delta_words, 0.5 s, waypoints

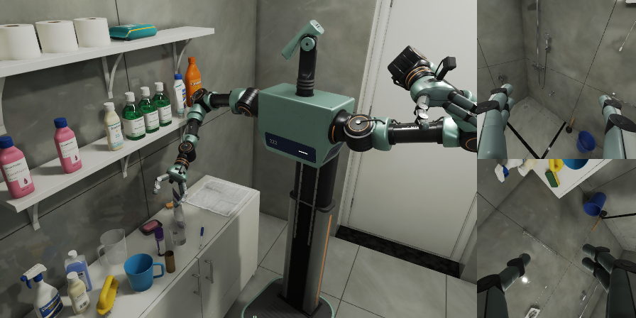R -273 729 1061, -24 38 -89, 80 60 5, 80, tips 0 -49 145, 12 48 147, -12 48 147. L 432 244 604, 6 29 -95, -99 -7 -9, 126, tips 0 75 145, 12 -74 147, -12 -74 147. Camera 1135, 0 47 88, 100 0 0

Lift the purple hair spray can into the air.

R left 4 down 62 away 47 tipnear 5 cw 19 tipright 11 open 1t500500500i500500500m500500500 L right 1 tipaway 0
